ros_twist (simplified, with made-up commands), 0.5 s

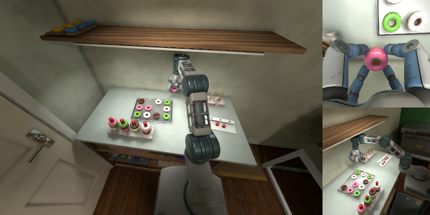R 738 162 139, 13 3 -99, 68 72 11, 50, tips 0 -35 157, 35 0 157, 0 35 157, -35 0 157. Base. Camera 18 174 707, 66 9 -75, 14 -99 0

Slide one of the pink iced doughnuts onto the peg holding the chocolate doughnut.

twist: {linear: {x: 0.049, y: -0.209, z: 0.076}, angular: {x: -0.04, y: -0.04, z: -0.03}}
gripper: {position: 0.035}
thumb: {thumb_x: 0.000, thumb_y: 0.000, thumb_z: 0.000}
index: {index_x: 0.000, index_y: 0.000, index_z: 0.000}
middle: {middle_x: 0.000, middle_y: 0.000, middle_z: 0.000}
ring: {ring_x: 0.000, ring_y: 0.000, ring_z: 0.000}
cmd_vel: {linear: {x: 0.000, y: 0.000}, angular: {z: 0.000}}
